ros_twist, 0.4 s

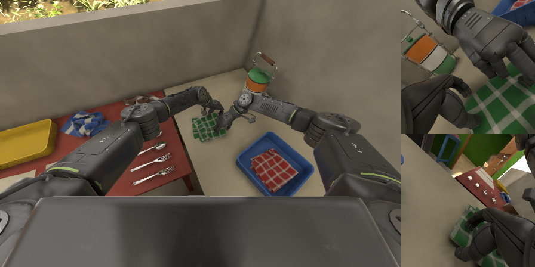R 491 -117 825, -1 1 -100, -32 95 1, 43, tips 13 11 105, 20 67 105, 5 67 105, -8 34 55, -18 32 50. L 591 -82 825, 0 0 -100, -32 95 0, 44, tips 13 -11 105, 20 -67 105, 5 -68 105, -8 -33 55, -18 -33 50. Base. Head 0 60. Camera 122 -1 1432, 50 0 -87, 0 -100 0

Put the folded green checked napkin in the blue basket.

right_twist: {linear: {x: 0.001, y: 0.000, z: -0.015}, angular: {x: 0.00, y: 0.00, z: 0.00}}
right_gripper: {position: 0.043}
right_thumb: {thumb_x: 0.000, thumb_y: 0.000, thumb_z: 0.000}
right_index: {index_x: 0.000, index_y: 0.000, index_z: 0.000}
right_middle: {middle_x: 0.000, middle_y: 0.000, middle_z: 0.000}
right_ring: {ring_x: 0.000, ring_y: 0.000, ring_z: 0.000}
right_little: {little_x: 0.000, little_y: 0.000, little_z: 0.000}
left_twist: {linear: {x: 0.000, y: 0.000, z: -0.014}, angular: {x: -0.01, y: 0.00, z: 0.01}}
left_gripper: {position: 0.044}
left_thumb: {thumb_x: 0.000, thumb_y: 0.000, thumb_z: 0.000}
left_index: {index_x: 0.000, index_y: 0.000, index_z: 0.000}
left_middle: {middle_x: 0.000, middle_y: 0.000, middle_z: 0.000}
left_ring: {ring_x: 0.000, ring_y: 0.000, ring_z: 0.000}
left_little: {little_x: 0.000, little_y: 0.000, little_z: 0.000}
cmd_vel: {linear: {x: 0.000, y: 0.000}, angular: {z: 0.000}}
head: {pan: 0.00, tilt: 0.00}
